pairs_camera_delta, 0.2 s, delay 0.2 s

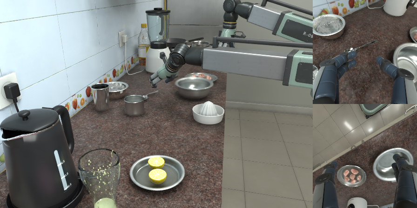R 327 -211 1244, -1 90 43, -66 31 -68, 126, tips 0 -75 146, 12 74 147, -12 74 147. L 18 -97 1164, -29 34 89, 90 -23 38, 45, tips 0 35 145, 12 -27 146, -12 -28 146. Camera 1382, -2 -92 -40

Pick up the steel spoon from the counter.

L: position x=-50 y=+10 z=+45 rotation rx=+15.3 ry=-21.5 rz=-12.1 grip=-1 thumb thumb_x=+0 thumb_y=-3 thumb_z=+1 index index_x=+0 index_y=-3 index_z=+1 middle middle_x=+0 middle_y=-3 middle_z=+1
